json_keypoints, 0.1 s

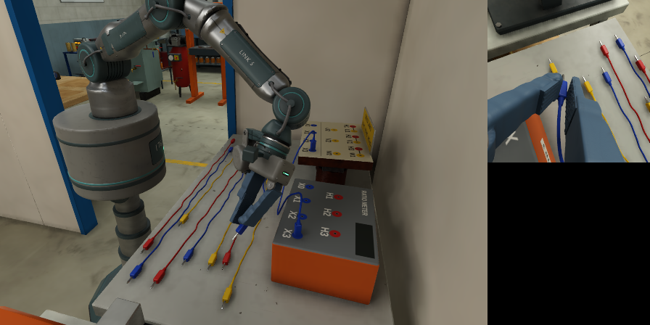R 481 -527 140, -43 -40 -81, -59 80 -8, 11. Base. Camera 503 -1032 532, -2 89 -46, 100 1 -2
{"arm": {"points": [533.3, -479.4, 237.2, 490.5, -539.2, 141.1, 472.4, -514.6, 138.7]}, "base": [0.0, 0.0, 0.000]}

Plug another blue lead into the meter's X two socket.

{"arm": {"points": [542.3, -489.1, 268.7, 508.4, -525.3, 159.0, 499.8, -506.8, 157.4]}, "base": [0.1, -0.2, 0.000]}
